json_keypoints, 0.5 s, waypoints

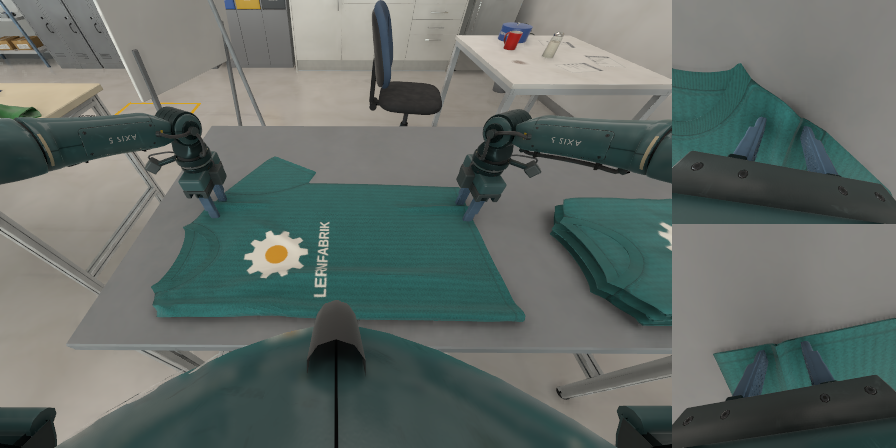R 553 -319 815, 0 0 -100, -100 1 0, 47. L 565 297 814, 0 -1 -100, 100 -1 0, 49. Base. Head 0 49. Camera 107 0 1262, 66 0 -75, 0 -100 0
{"right": {"points": [553.4, -318.9, 934.6, 586.6, -319.3, 814.5, 519.4, -318.8, 814.7]}, "left": {"points": [564.4, 297.9, 934.4, 599.5, 296.9, 814.5, 530.4, 297.5, 814.2]}, "base": [0.0, 0.0, 0.000], "head": [0.001, 0.849]}

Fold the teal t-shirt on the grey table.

{"right": {"points": [546.7, -319.3, 931.7, 576.5, -319.7, 811.8, 517.6, -319.2, 811.6]}, "left": {"points": [557.5, 298.4, 931.4, 588.8, 297.7, 811.9, 529.8, 298.2, 811.0]}, "base": [-0.5, -0.3, 0.000]}
